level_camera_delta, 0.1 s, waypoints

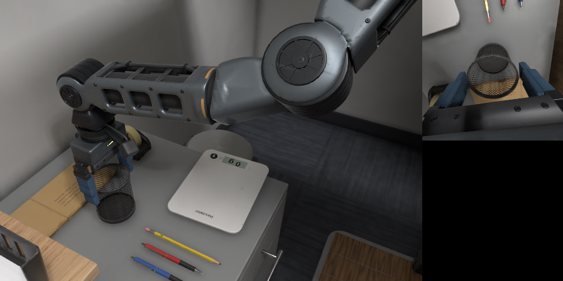R -204 552 547, 1 100 0, -48 1 -88, 94. Camera 651, 0 63 77, 100 0 0

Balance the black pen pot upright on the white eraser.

R499424499499499501500
